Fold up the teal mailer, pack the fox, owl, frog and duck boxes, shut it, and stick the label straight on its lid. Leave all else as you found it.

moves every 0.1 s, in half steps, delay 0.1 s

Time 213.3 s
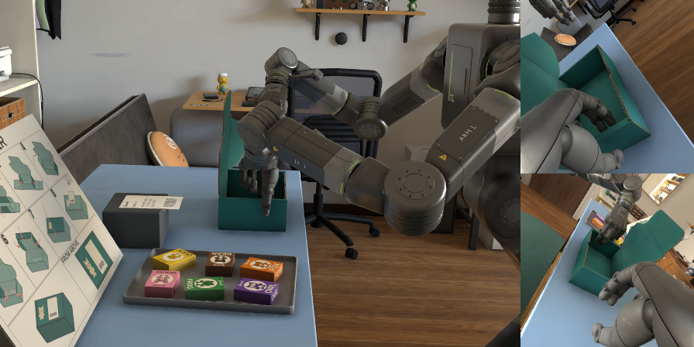C516 R513591651495597476481475405031t515524624i523570626m507570626r490540566l479539559e582585691 L506609565499600504502504400031t515476624i524430626m507431625r490460566l479461560e565584491

hold
hold
R499504462508494499500
R495508427518488497500
R493510406524484497500
R491512407524486497500
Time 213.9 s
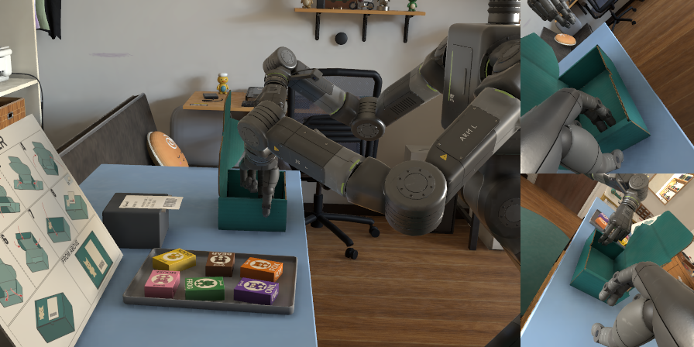C516 R512591645497598481485481403031t515524624i523570626m507570626r490540566l479539559e578585688 L507609565499600504502504400031t515476624i524430626m507431625r490460566l479461560e565584491

R495516415520488499500
R497520425515490498500
R499526443
R500532460503498500500
R500536476
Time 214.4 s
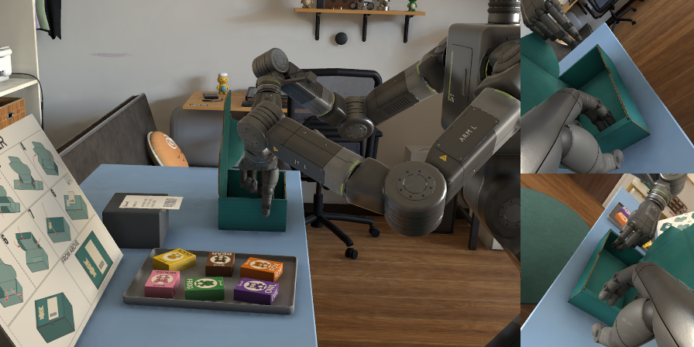C516 R510595626500600497494497400031t515524624i523570626m507570626r490540566l479539559e568584677 L506609565499600504502504400031t515476624i524430626m507431625r490460566l479461560e565584491

R502532486
R502526494
R501520499
R501520501
R502526504
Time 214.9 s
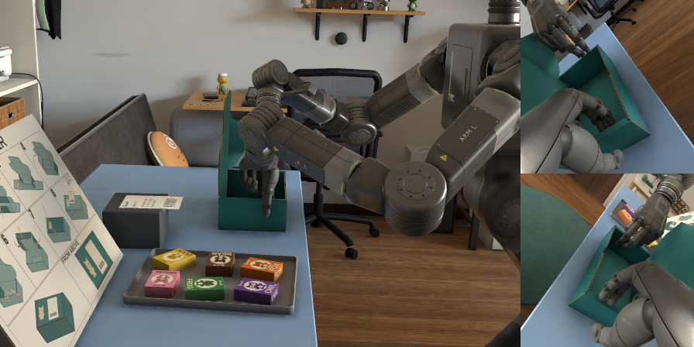C516 R510602623499600496495496400031t515524624i523569626m507569625r490540566l479539559e569586676 L507609565499600504502504400031t515476624i524430626m507431625r490460566l479461560e565584491

R500532506m499501501
R502536507i501501500
R500536506
Rm499502502
Ri501503501m499503503
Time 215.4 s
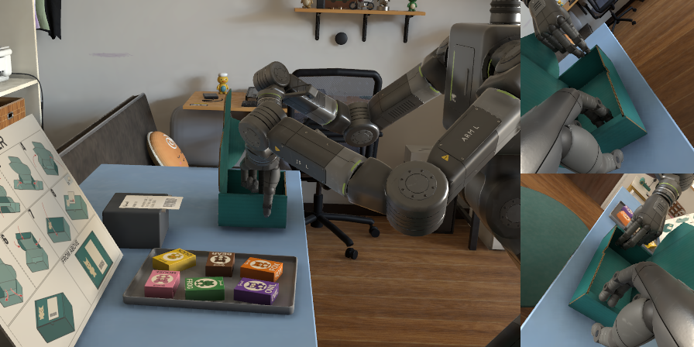C516 R510602623498600494495494400029t515524624i523568624m506568623r490540566l479539559e570587676 L507609565499600504502504400031t515476624i524430626m507431625r490460566l479461560e565584491

Rm500504503
Ri501504502m500505504
Ri501505502m500506504
Rm499506505
Ri501504501
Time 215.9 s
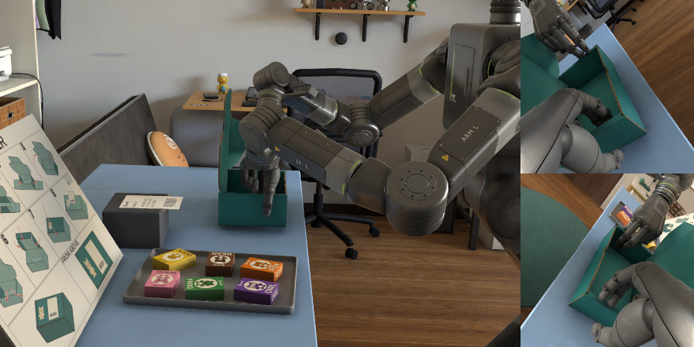C516 R510602623498600494495494400030t515524624i523569625m506569624r490540566l479539559e570587676 L507609565499600504502504400031t515476624i524430626m507431625r490460566l479461560e565584491

Rm499504504
Lm500499500
R500520506m500504505 L496488499497500497500t500506500i500494500m500493500
R502500507507502495500 L494464498494500498500t500512500i500488500m500488500
R507480522500504497500 L492450491494496498500t500516500i500484500m500484500
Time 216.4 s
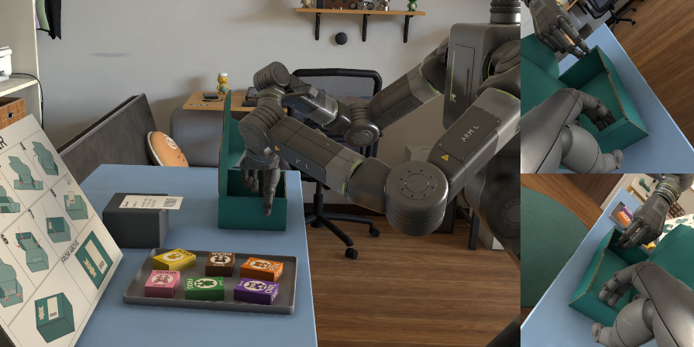C516 R511602623498600494495494400032t515524624i524571626m506570625r490540566l479539559e570587676 L507608565500600503502503400034t515478624i524429626m507429625r490460566l479461560e564583491

R514462542491508498500i500498500 L496452478496488499500t500514500i500487500m500487500
R517452566486512501500m500498498 L498464460497478500500
R515458583482514503500i499498499m500496497 L499476443500470500500
R509472596482514503500m500497497 L497488434500464500500
R499484601482512503500e554494556 L494492431500462500500
